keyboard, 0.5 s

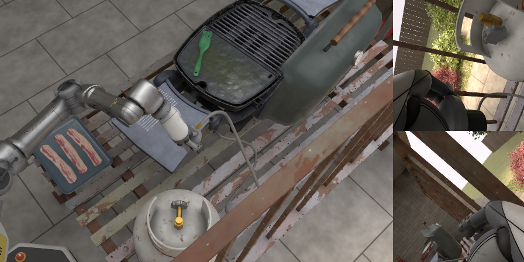R -165 1072 167, 8 7 99, 100 0 -8, 104, tips 9 -10 133, 25 112 135, 7 113 135, -11 113 131. L 50 1240 652, 51 81 29, -48 -1 88, 44, tips 14 -20 133, 26 -81 134, 7 -80 134, -11 -47 60. Camera 1747, 5 88 48, 100 -6 0

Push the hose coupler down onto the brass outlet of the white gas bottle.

L> a14 r8 s111 e11 x15
